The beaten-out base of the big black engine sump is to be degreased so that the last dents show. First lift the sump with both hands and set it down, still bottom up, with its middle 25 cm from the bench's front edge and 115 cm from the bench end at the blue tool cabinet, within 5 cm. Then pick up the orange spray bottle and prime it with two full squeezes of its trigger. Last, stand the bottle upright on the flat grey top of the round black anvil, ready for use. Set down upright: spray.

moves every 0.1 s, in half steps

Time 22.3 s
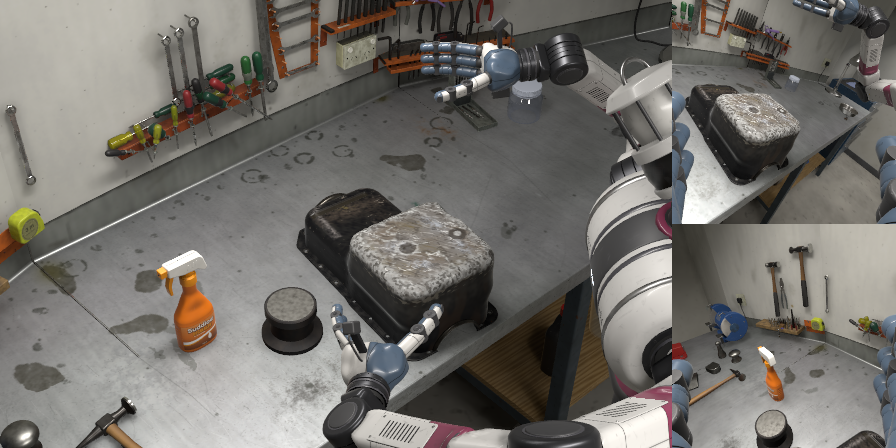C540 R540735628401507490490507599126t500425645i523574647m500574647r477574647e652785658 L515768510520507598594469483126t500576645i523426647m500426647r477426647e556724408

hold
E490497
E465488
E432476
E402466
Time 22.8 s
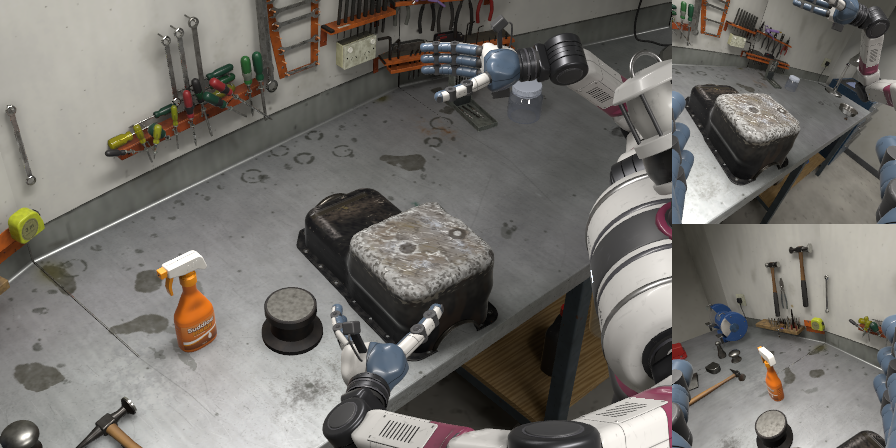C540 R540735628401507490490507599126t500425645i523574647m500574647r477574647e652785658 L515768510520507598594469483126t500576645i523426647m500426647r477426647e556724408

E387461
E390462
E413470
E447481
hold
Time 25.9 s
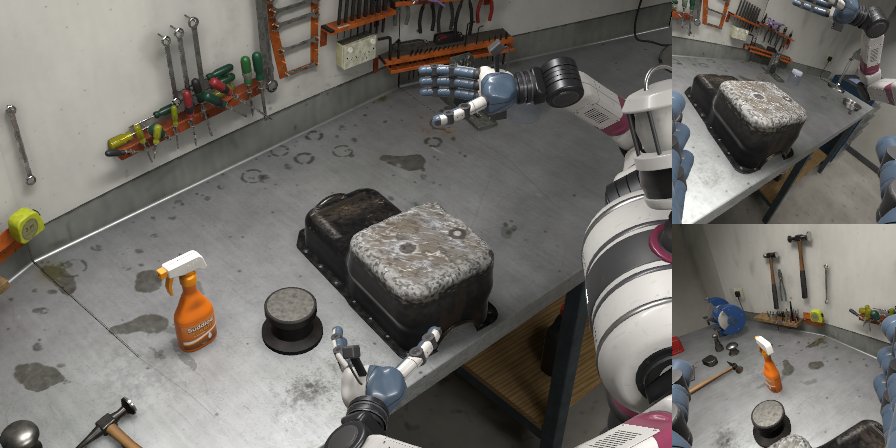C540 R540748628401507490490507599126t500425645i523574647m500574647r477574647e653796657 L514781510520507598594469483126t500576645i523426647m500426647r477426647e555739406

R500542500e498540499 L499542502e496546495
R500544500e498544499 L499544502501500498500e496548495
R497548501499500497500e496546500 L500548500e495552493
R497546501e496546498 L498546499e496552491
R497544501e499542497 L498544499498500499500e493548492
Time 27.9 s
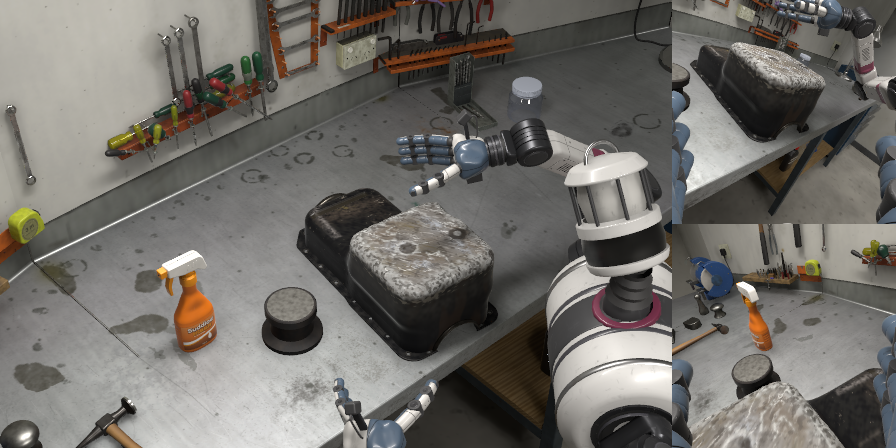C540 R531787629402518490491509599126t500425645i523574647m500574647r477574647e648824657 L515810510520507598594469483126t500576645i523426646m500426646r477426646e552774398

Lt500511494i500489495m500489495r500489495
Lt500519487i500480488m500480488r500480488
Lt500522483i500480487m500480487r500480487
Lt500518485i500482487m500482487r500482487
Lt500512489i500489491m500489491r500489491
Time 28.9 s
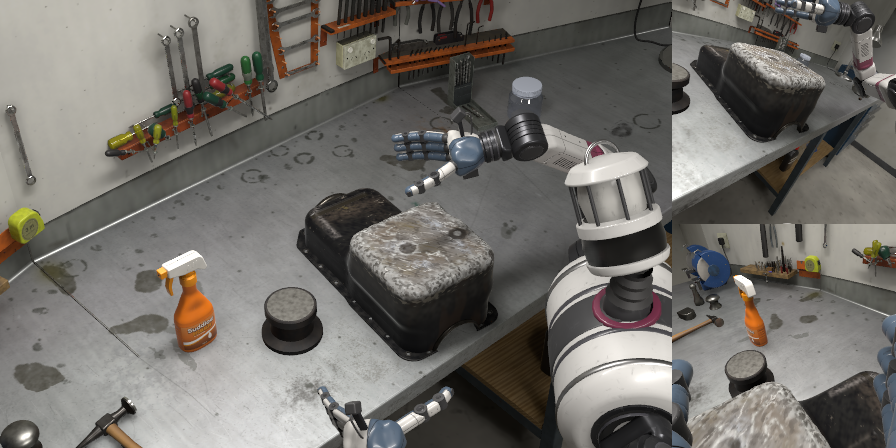C540 R527787630403523489489501599126t500425645i523574647m500574647r477574647e645821659 L515810510520507598594469483126t500602625i523400630m500400630r477400630e552774398

R436502526543492480500
R416512534550490475500
R402526538552488471500
R397538539549488472500
R398548540544486474500
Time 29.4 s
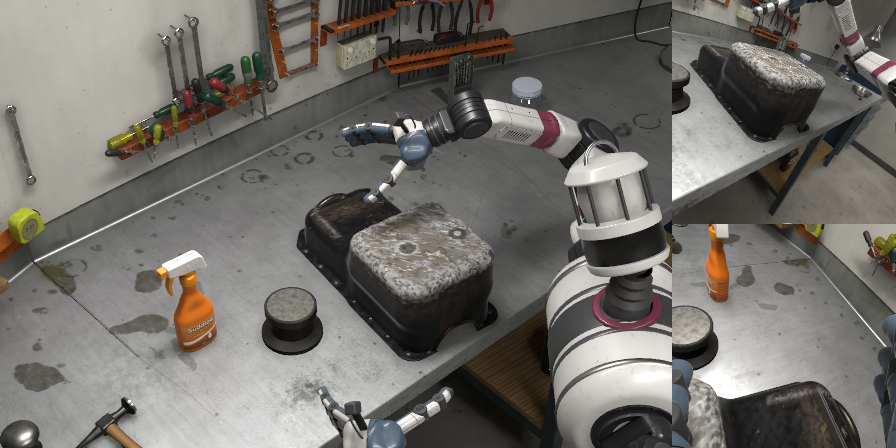C540 R504793640413548494474463589126t500425645i523574647m500574647r477574647e624803666 L514810510520507598594469483126t500602625i523400630m500400630r477400630e552774398

R401556540540484476500
R404562539537484477500
R407568538536484476500
R409572537536482476500
R414578537533480477500
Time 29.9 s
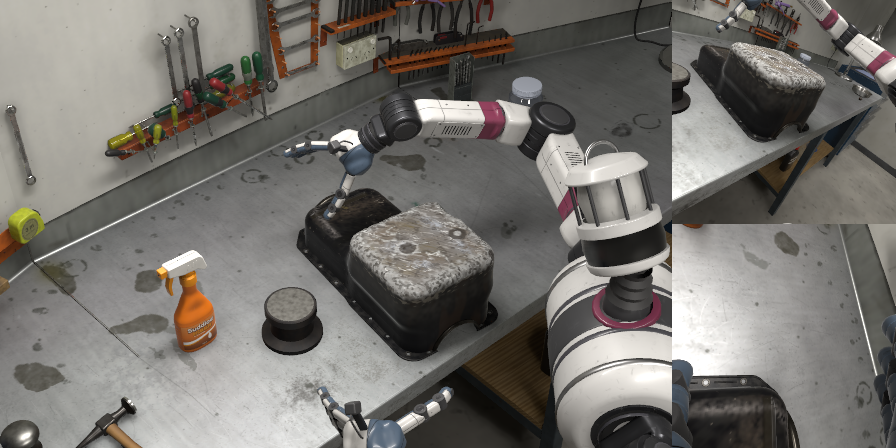C540 R480811649426567499450446568126t500425645i523574647m500574647r477574647e601791665 L514810510520507598594469483126t500602625i523400630m500400630r477400630e552774398

R417582535533478477500
R423586533532476474500e403490470
R428590532532476474500
R439588528529476475500
R451580523526476478500
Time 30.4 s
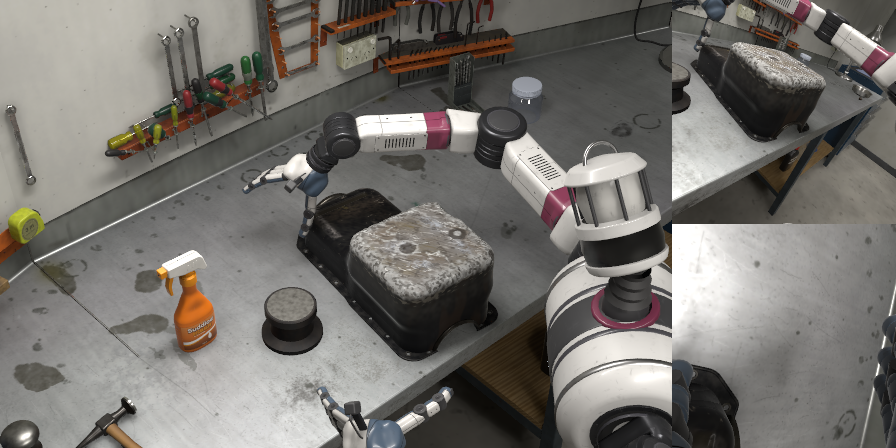C540 R461833657443582504425446538126t500425645i523574647m500574647r477574647e576789657 L514810510520507598594469483126t500602625i523400630m500400630r477400630e552774398

R466560516519480485500
R480540512514488492500
R492520507507494495500
hold
hold
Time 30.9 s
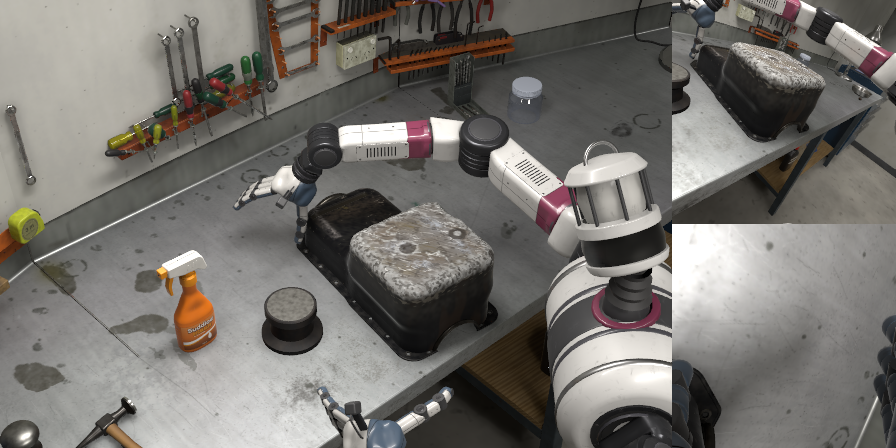C540 R458841659448585507419448527126t500425645i523574647m500574647r477574647e568790652 L514810510520507598594469483126t500602625i523400630m500400630r477400630e552774398

R500500500
hold
R502502501
R504504505
R509508512500502500500
R517512518
R528514529500506500500
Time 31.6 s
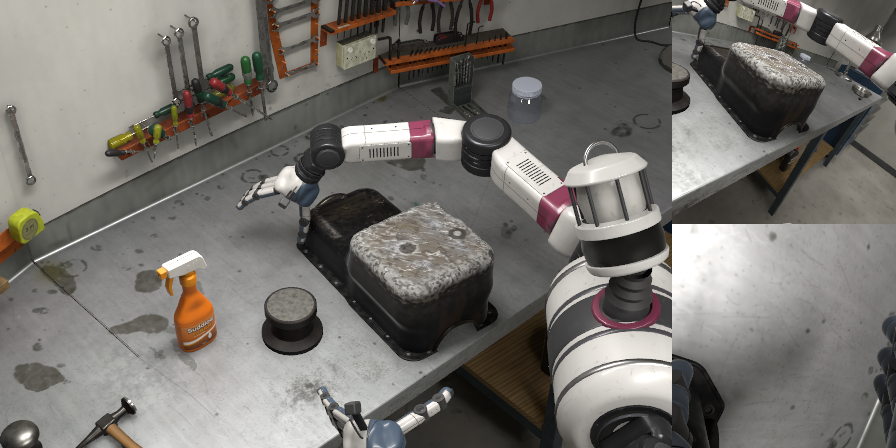C540 R460842661448585507419448528126t500425645i523574647m500574647r477574647e569790653 L514810510520507598594469483126t500602625i523400630m500400630r477400630e552774398

R537510541500510500500
R547510551500514500500e543512526
R555506557500516500500
R560504558501516498500t500495498
R562502557501516498500
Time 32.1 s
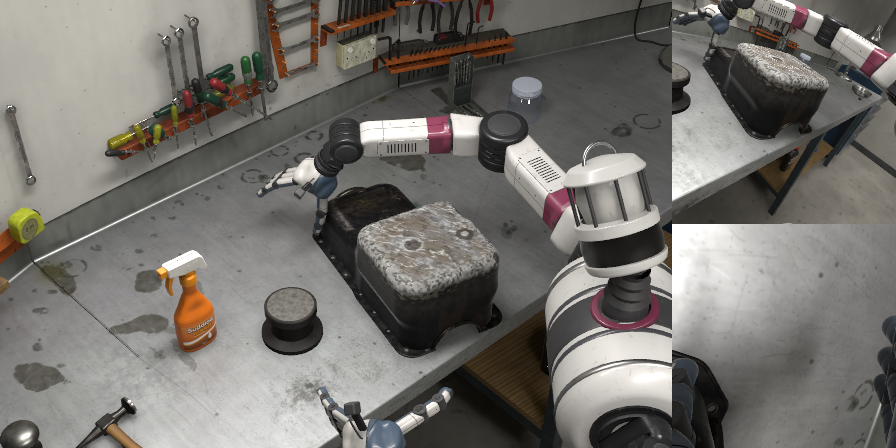C540 R469844671449585513423448537126t500428647i523574647m500574647r477574647e580792659 L514810510520507598594469483126t500602625i523400630m500400630r477400630e552774398

R563502552500518500500t500494497
R564502553500518500500
R566502550501518498500t500494497
R568502546501518498500
R567500543500516500500
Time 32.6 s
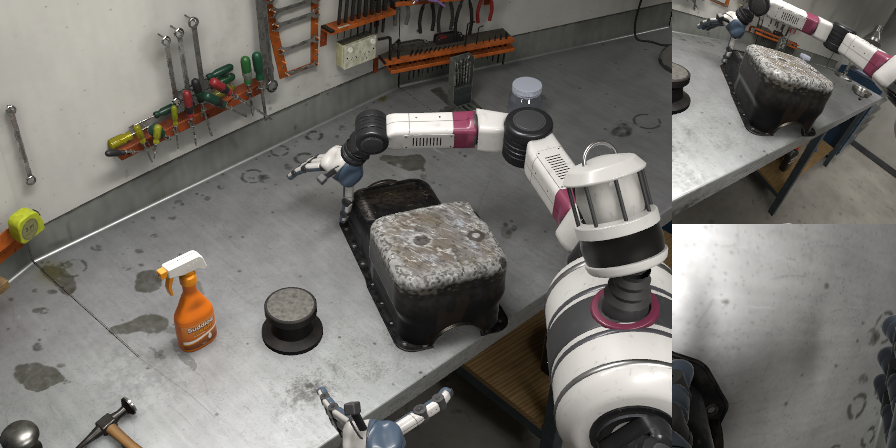C540 R486844685452585523432448551126t500425645i523574647m500574647r477574647e593794664 L514810510520507598594469483126t500602625i523400630m500400630r477400630e552774398

R570502543500516500500
R561498538501516498500
R546494529501514498500t500496498
R522486519500510500500
R499480511500506500500
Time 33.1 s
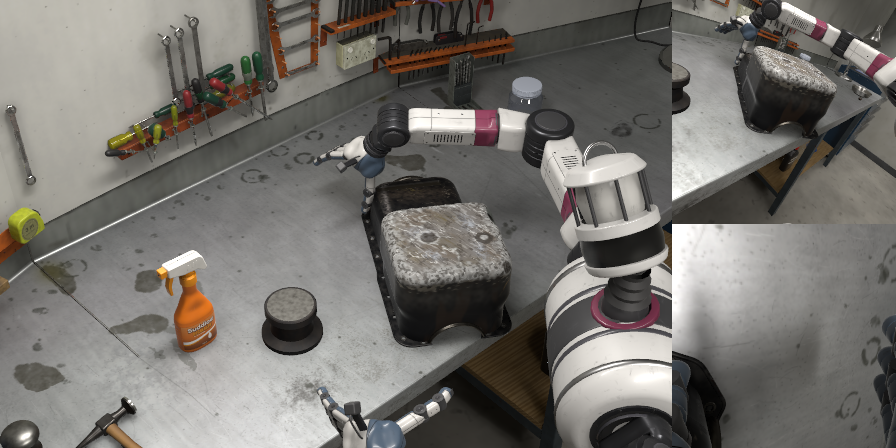C540 R498842694455585529440448560126t500423644i523574647m500574647r477574647e603796666 L514810510520507598594469483126t500602625i523400630m500400630r477400630e552774398

R484478505t500498499
R479482500t500501500
R485490499t500503501
hold
Rt500502501
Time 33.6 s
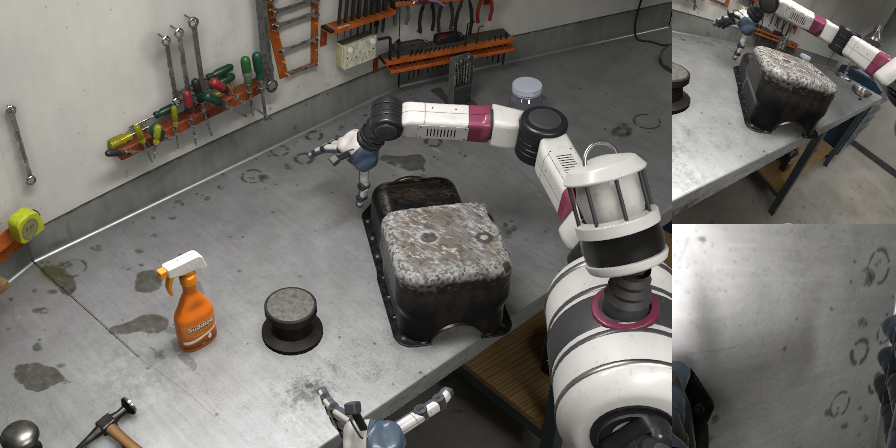C540 R495839694456585530440448561126t500423644i523574647m500574647r477574647e599794665 L514810510520507598594469483126t500602625i523400630m500400630r477400630e552774398

hold
hold
R497498510499498502500t500501501i500499500m500499500r500499500 L505506507491500495500t500500501i500499499m500499499r500499499
R491494525497492505500t500503500i500497500m500497500r500497500 L513514518481498492500t500500501i500501500m500501500r500501500
R485492544496486511500t500508503i500496501m500496501r500496501 L524526536465494485500t500497502i500502501m500502501r500502501
R484490559495480518500t500503500i500498500m500498500r500498500 L533536548451490480500t500496503i500502501m500502501r500502501
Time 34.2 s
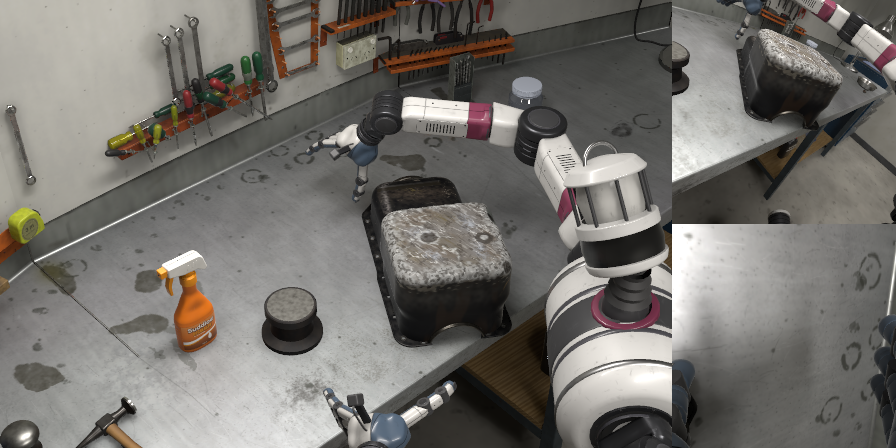C540 R493838699451583526439446558126t500427646i523571647m500571647r477571647e598794665 L517813513519518596592461490126t500602626i523402631m500402631r477402631e551768402

R488490568497476523500t500504502i500498501m500498501r500498501 L539544558441484475500t500495504i500501501m500501501r500501501
R493492571496472528500t500513504i500493502m500493502r500493502 L541548563436476472500t500497502i500502501m500502501r500502501
R500494566495470529500t500502499i500497499m500497499r500497499 L545550568437468473500t500497503i500503502m500503502r500503502
R511498559494470531500 L547550573445460472500t500491506i500507504m500507504r500507504
R523502546495472534500t500497496i500500498m500500498r500500498 L550548580458452473500t500497504i500503502m500503502r500503502
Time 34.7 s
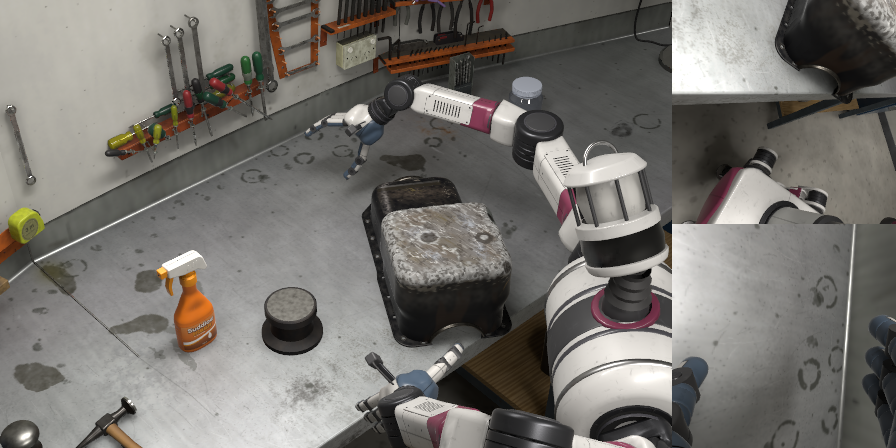C540 R491836715429570506440435546114t500434647i523566647m500566647r477566647e597797665 L528827530508562578576445536126t500596630i523406634m500406634r477406634e552740431

R532506538496472537500t500500498i500497499m500497499r500497499 L552546588474446472500t500499501i500501500m500501500r500501500
R539508528496472537500t500503499i500495500m500495500r500495500 L554542589495446472500t500491506i500505503m500505503r500505503
R544508519497474535500t500504500i500495500m500495500r500495500 L552536588512448474500t500497502i500500499m500500499r500500499e374640489
R549510506498476533500t500504500i500495500m500495500r500495500 L542524582529452477500t500490506i500504502m500504502r500504502e366692486
R556514498496476532500t500503500i500495500m500495500r500495500 L537510584545456479500t500499501i500502502m500502502r500502502e388702510
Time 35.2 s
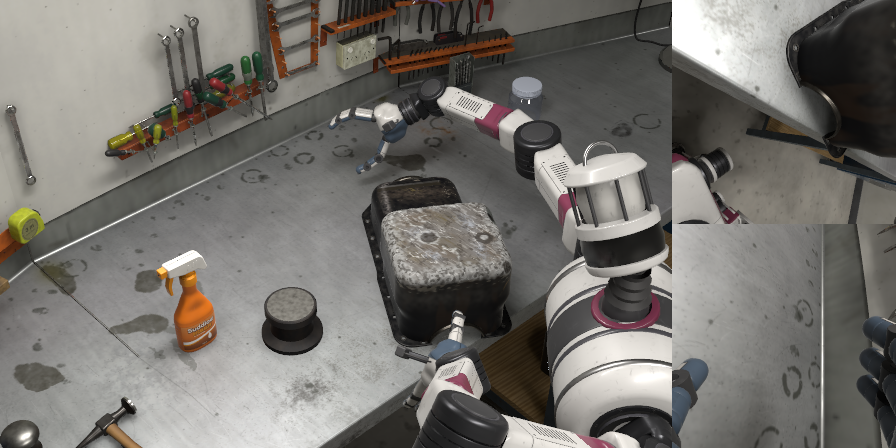C540 R501837721412545486453419536106t500437645i523560646m500560646r477560646e599803665 L541838553490566575536432564126t500589636i523410636m500410636r477410636e532759443

R566518492496476532500t500506500i500495500m500495500r500495500 L537506584557462479500t500497502i500503502m500503502r500503502e416704534
R573522483498476533500t500503500i500496500m500496500r500496500 L538502585566468475500t500502500i500501501m500501501r500501501e440722547
R579526472498478533500t500507500i500499500m500499500r500499500 L539500578571474475500t500499501i500504503m500504503r500504503e471740546
R580526466499480531500t500508501i500494501m500494501r500494501 L536500567567480477500t500498502e503738540
R568522467500484525500t500501499i500496500m500496500r500496500 L530500553555486482500t500497502i500504503m500504503r500504503e527694530
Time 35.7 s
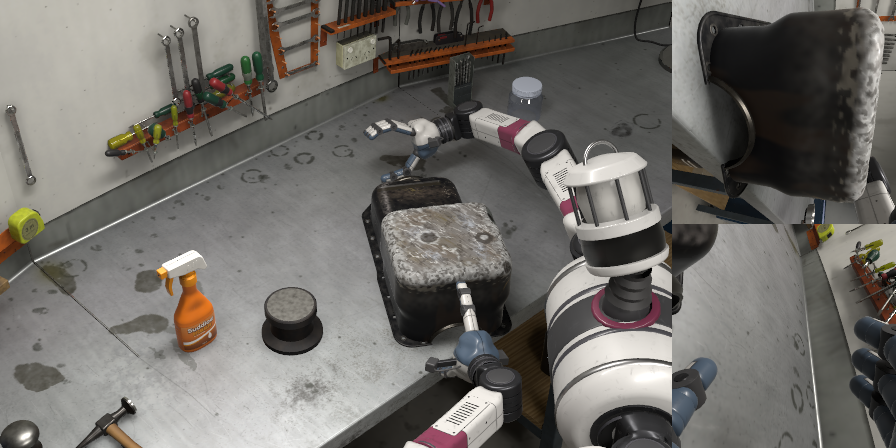C540 R518842718407521469470409530095t500442645i523555646m500555646r477555646e607809666 L550838572478528593507405530126t500588637i523414639m500414639r477414639e519812454

R549516472500490516500t500502499i500496500m500496500r500496500 L519502536539492487500t500493504i500502501m500502501r500502501e531638519
R527510480498494508500t500502500 L507502520524496493500t500498501i500501501m500501501r500501501e523580508
Ri500498500m500498500r500498500 Lt500492504i500504502m500504502r500504502
Rt500515500i500492500m500492500r500492500 L499502502t500502499i500499499m500499499r500499499
R499502497500498500500t500503500i500498500m500498500r500498500 Lt500502499i500499500m500499500r500499500
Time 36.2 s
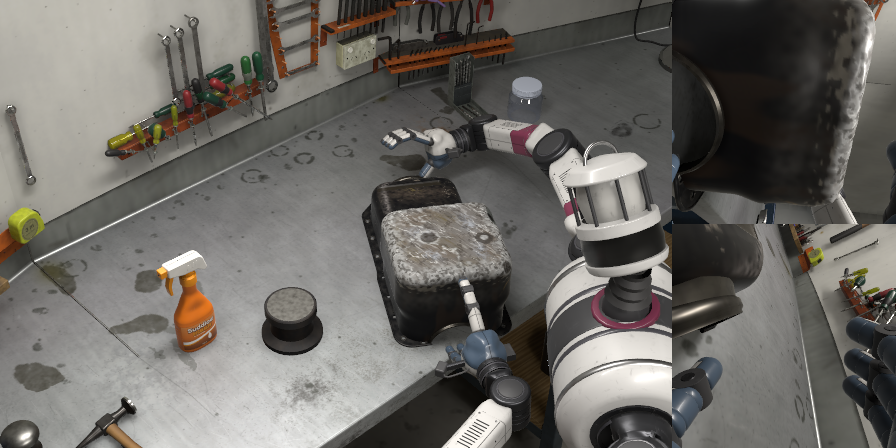C540 R527844713407511464478407528082t500449645i523549647m500549647r477549647e612809667 L554837579475506597498400506126t500582641i523418641m500418641r477418641e523831457

Rt500499500i500502500m500502500r500502500 Li500499500m500499500r500499500
R500500500
hold
hold
R499502493500496500500 L499500506
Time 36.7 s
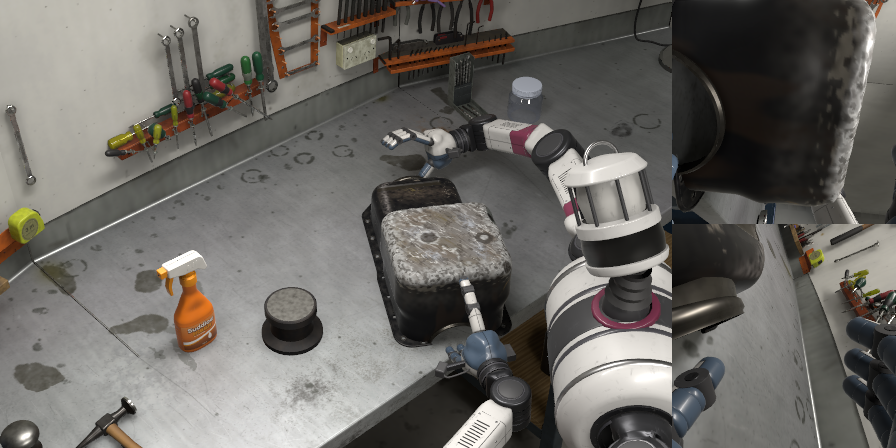C540 R527845713408511463478407528084t500448645i523550647m500550647r477550647e611809667 L554837579475506597498400506126t500585639i523417641m500417641r477417641e524832457

R497502485500490500500 L496500516
R493502471500482500500 L493502530
R490502460500476500500 L491502541500498500500
R491502454500472500500 L494502545
R492502457500474500500 L495502543
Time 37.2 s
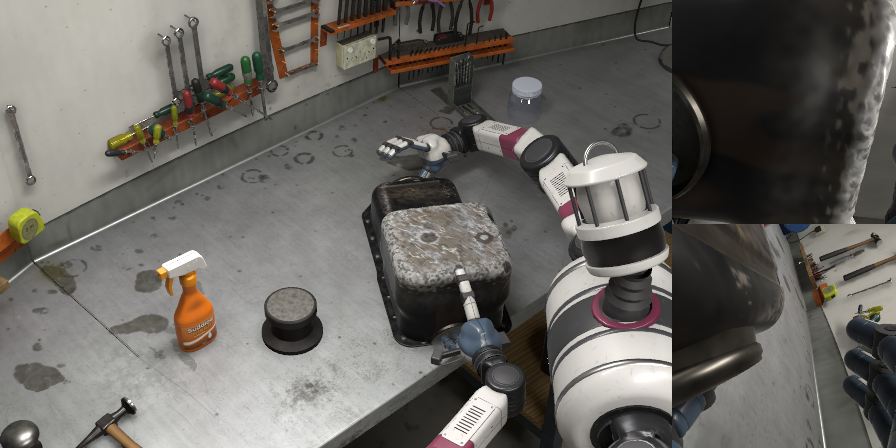C540 R526845705415511448474407524085t500448645i523550647m500550647r477550647e606812666 L552838587474506596498400506126t500585639i523417641m500417641r477417641e524832465

R491502466500478500500 L494502533
R495500477500486500500 L495502522500498500500t500497502i500505503m500505503r500505503
R498488487500492500500 L497500510t500489505i500512505m500512505r500512505
R500474496 L501496503i500512505m500512505r500512505
R501476498 Lt500491504i500499500
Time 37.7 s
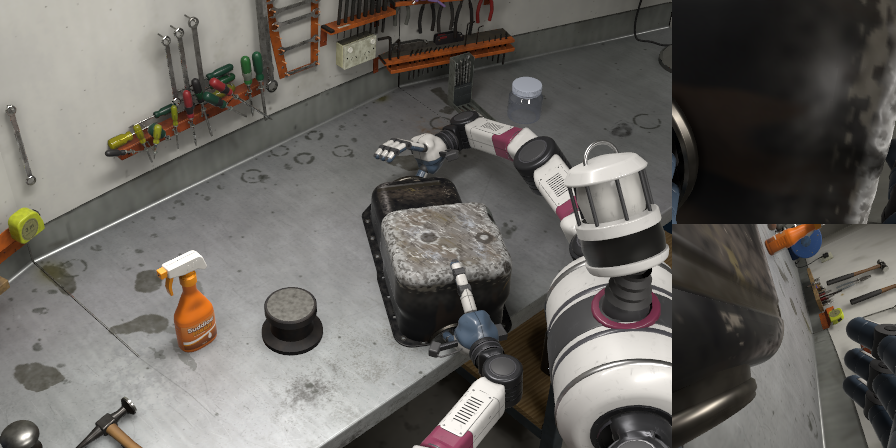C540 R525842699421511439471407521085t500448645i523550647m500550647r477550647e602813665 L551838592473506596498400506126t500579642i523423644m500427646r477424645e524832469

R500484500 Li500503502m500499500r500501501
R502488501 Lt500481507i500512504m500505502r500508503
R500488500 L500498500t500470508i500520506m500511503r500516505
R500488500 L499494502
R500486500 L499486502t500462509i500527508m500516504r500524507
